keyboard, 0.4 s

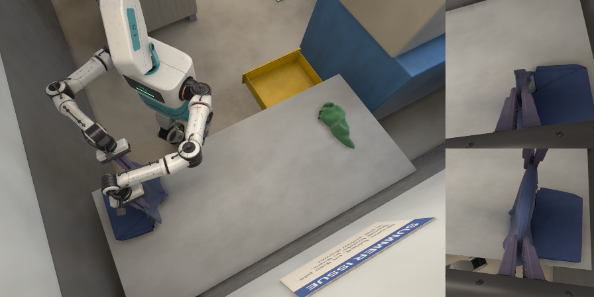R -447 1101 290, 23 92 -31, -90 8 -42, 11. L -369 1103 120, 18 96 -20, -90 9 -42, 9. Base. Camera 2154, -2 94 33, 100 2 0

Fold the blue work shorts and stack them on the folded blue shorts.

R> a19 f16 s9 i1 l1 x5 L> a19 f16 s9 l1 x3
